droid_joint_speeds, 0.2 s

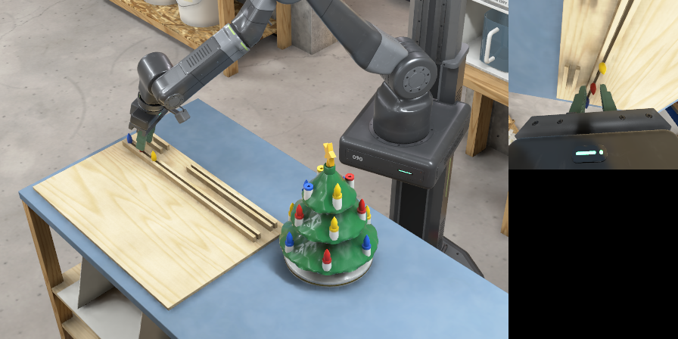R joints 42 51 70 -16 47 53, 463 -516 58, 2 -29 -96, 100 8 0, 26. Torso joints 479. Base. Camera 1756 582 1298, -67 -41 -63, -49 87 -4

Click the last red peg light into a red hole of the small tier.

[0.03, 0.13, -0.03, -0.02, -0.11, 0.00, 0.77, 0.000, 0.000, 0.000, 0.00]
